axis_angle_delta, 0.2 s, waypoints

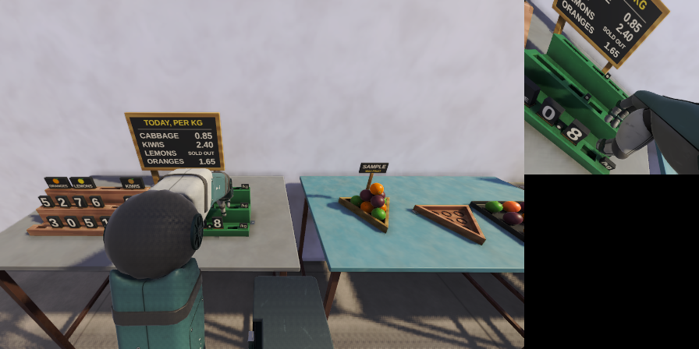R 85 -561 133, 2 -10 -99, -1 -99 10, 32, tips 15 23 124, 24 70 126, 7 70 125. Base. Head -90 28. Camera -60 82 630, 0 -88 -47, -100 0 0

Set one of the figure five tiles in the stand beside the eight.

position: -1.2 0.1 0.1; rotation: -0.32 0.95 0.02 1.2; gripper: 3.2; thumb: 0.0 0.0 0.0; index: 0.0 0.0 -0.1; middle: 0.0 0.0 0.0
base: 0.0 0.0 0.0
